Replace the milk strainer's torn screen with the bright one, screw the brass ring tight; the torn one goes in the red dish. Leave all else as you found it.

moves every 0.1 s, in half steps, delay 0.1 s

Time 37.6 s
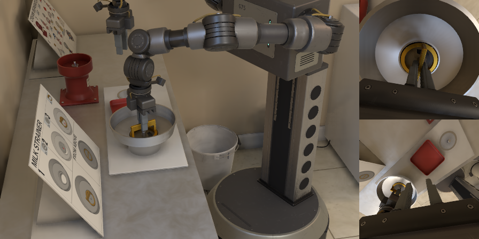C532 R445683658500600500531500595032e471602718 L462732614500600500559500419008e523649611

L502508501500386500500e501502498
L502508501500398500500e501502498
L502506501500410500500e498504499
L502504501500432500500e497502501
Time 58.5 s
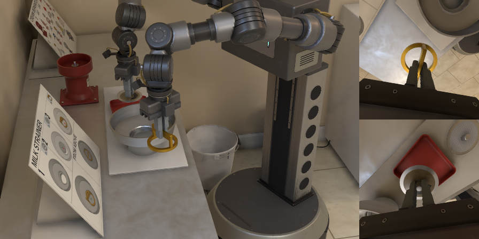C532 R447731667501600500531500595013e450630721 L480710570501600500577500564008e539633592

R499518517
hold
hold
hold
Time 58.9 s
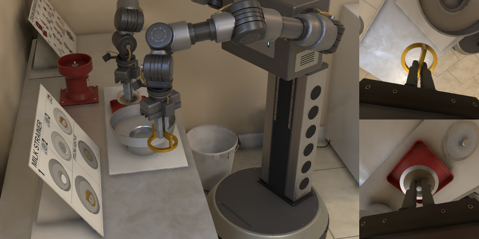C532 R446734670500600500531500595013e448634724 L480710570500600500577500564008e539633592

R500514500
R500530500
R500546500
R500552500e488544493
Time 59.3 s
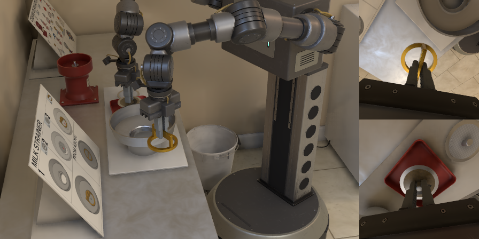C532 R446740670500600500531500595013e447638723 L480710570500600500577500564008e539633592

R502544501e488544497
R502528501e491532501
R500512500e495516502
hold
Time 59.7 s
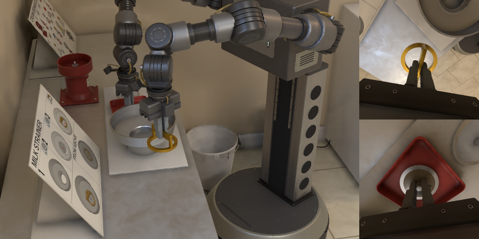C532 R446747670501600500531500595013e445644722 L480710570501600500577499564008e539633592

hold
hold
R502500501500500500519
hold
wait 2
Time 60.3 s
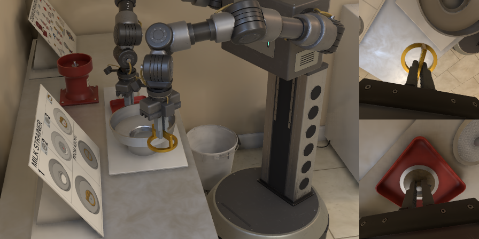C532 R446747670500600500531500595017e445645722 L480710570500600500577500564008e539633592

hold
hold
R500496500
R500482500
R498464504
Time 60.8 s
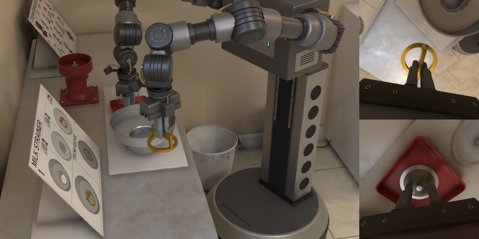C532 R446746670500600500531500595032e445644723 L480710570501600500577499564008e539633592

R497446523
R496438546
R492456581
R487482607
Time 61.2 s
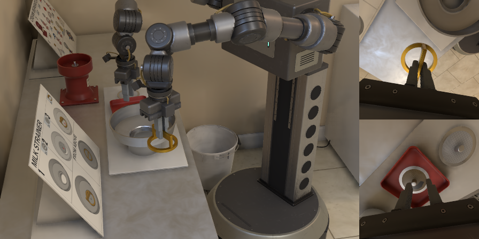C532 R445735679500600500531500595032e444636734 L480710569500600500577499564008e539633592

R485496613
R486500599e492514601
R491500572e496518576
R497500549e499512548
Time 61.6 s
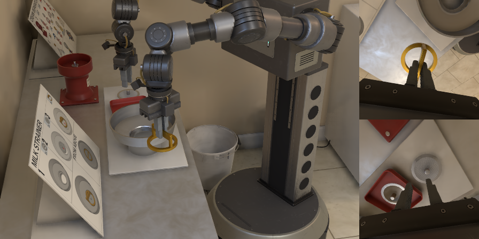C532 R442735700500600499531501595032e442638756 L480710570501600500577500564008e539633592

R499498523
hold
hold
hold
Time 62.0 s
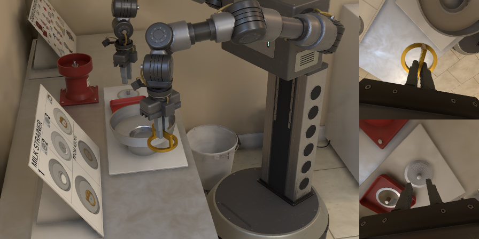C532 R441734703500600500531500595032e442639759 L480710570500600500577500564008e539633592

R500512500
R500528500
R500546500
R499554502
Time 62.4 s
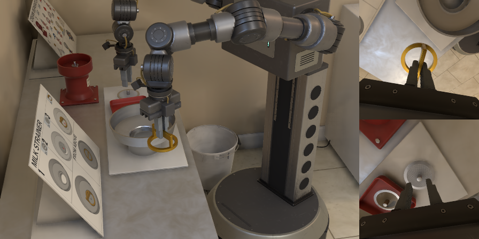C532 R441738703500600500531500595032e442641758 L480710570500600500577500564008e539633592

R501548503499500502500
R502534501
R502516501
hold
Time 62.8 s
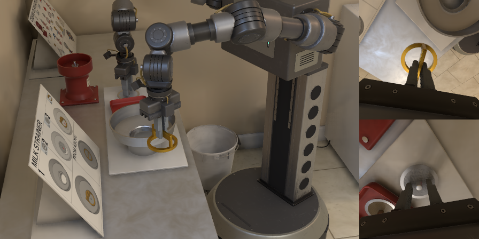C532 R441748703500600500531500595032e440647756 L480710570501600500577500564008e539633592

hold
R502500501500500500468
hold
hold
hold
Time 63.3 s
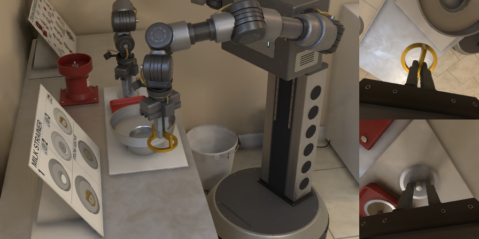C532 R441748703500600500531500595020e440648756 L480710570500600500577500564008e539633592

hold
hold
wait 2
R500482500
R500462500
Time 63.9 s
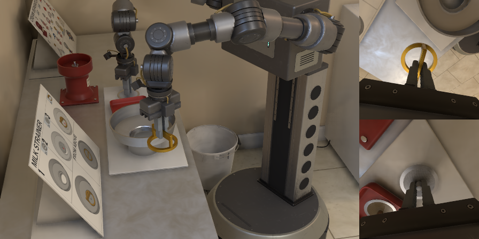C532 R441748703500600500531500595013e440648756 L480710570500600500577500564008e539633592

R500434500
R503412499e517442512
R504396491e522432505
R508394477e524434490
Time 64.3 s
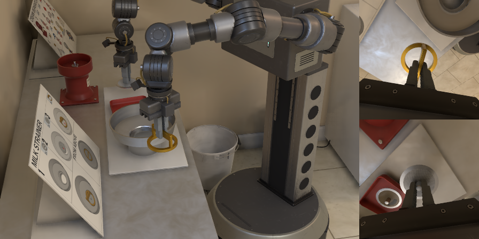C532 R441732703500600499531501595013e442639759 L480710570501600500577499564008e539633592

R513414445
R520442411
R525470389
R528490384
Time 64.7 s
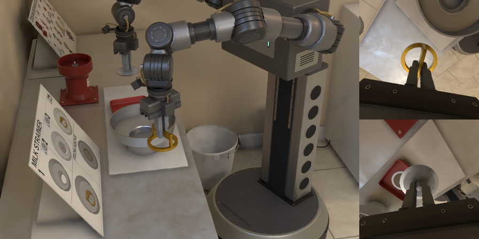C532 R445716689500600500531500595013e446628750 L480710570500600500577500564008e539633592

R527500385
R527502385
R527500385e534500389
R527498385
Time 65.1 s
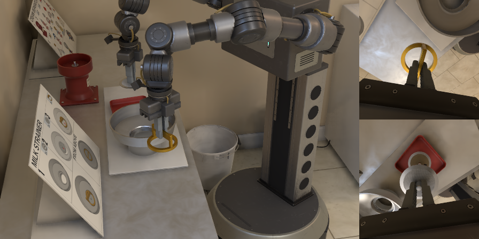C532 R451716661500600500531500595013e452627719 L480710570501600500577500564008e539633592

R528498384
R527500385
R527500385
R527504385
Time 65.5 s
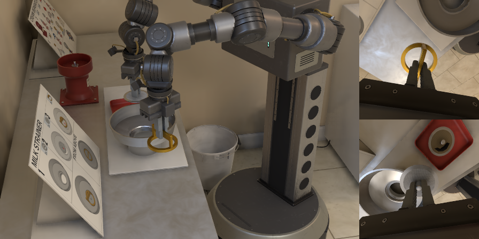C532 R457716635500600500531500595013e465630695 L480710570500600500577500564008e539633592

R525514395
R520524411
R514526436
R506520461
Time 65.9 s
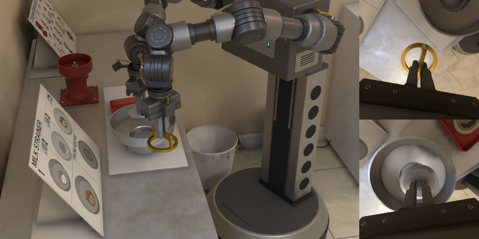C532 R462719617500600500531500595013e477637679 L480710569500600500577500564008e539633592

R501510483
hold
hold
hold
